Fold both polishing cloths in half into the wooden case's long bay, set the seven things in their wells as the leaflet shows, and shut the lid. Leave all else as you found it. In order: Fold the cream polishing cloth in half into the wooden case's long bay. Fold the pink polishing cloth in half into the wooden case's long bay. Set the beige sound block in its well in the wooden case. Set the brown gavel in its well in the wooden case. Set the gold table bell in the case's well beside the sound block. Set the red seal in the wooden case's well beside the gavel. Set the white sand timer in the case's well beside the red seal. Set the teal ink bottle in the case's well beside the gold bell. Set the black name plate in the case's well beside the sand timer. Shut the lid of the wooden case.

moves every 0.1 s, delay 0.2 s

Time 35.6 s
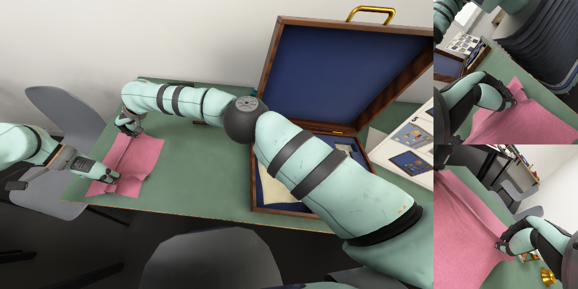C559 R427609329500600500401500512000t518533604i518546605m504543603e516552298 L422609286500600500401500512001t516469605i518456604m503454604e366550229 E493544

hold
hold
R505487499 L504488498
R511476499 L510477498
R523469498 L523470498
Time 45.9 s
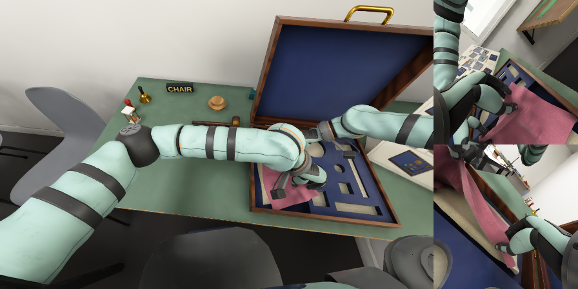C559 R568614317486599502402486511000t515533605i518545604m504543603e627535262 L561598281517599498402517510012t514471605i519446606m503447606e459568291 E493544

hold
hold
hold
hold
hold
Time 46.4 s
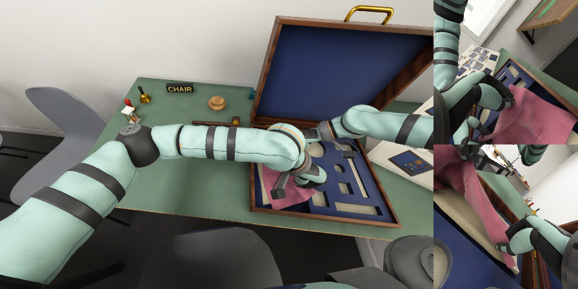C559 R568614317486599502402486511000t515533605i518545604m504543603e627535262 L561598281517599498402517510000t515466604i518456604m504457603e459568291 E493544

hold
L501505497
L502511496
L502511496
L502508496
L501504497
hold
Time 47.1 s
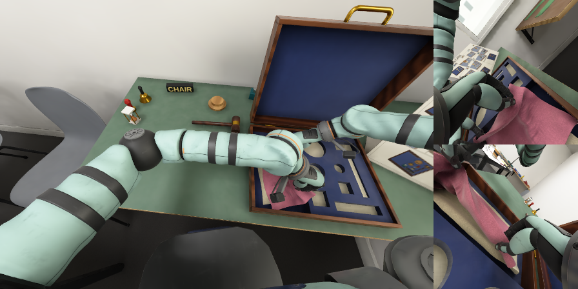C559 R568614317486599502402486511000t515533605i518545604m504543603e627535262 L563603279517599498402517510000t515466604i518456604m504457602e460571290 E493544

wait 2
Lt498512500i500490501m499488502
Lt498519501m500489502
Lt498520501i500489502m500486504
Lt498516500i500494501m500482505
Lm500482503
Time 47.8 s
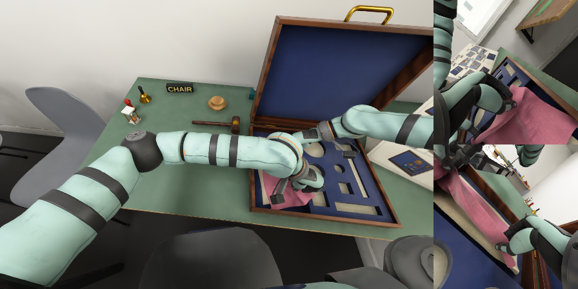C559 R568614317486599502402486511000t515533605i518545604m504543603e627535262 L563604279517599498402517510018t513479605i518448605m504447604e460571290 E493544

Lm500484501
Lm500485499
Lm500486498
Lm500486497
hold
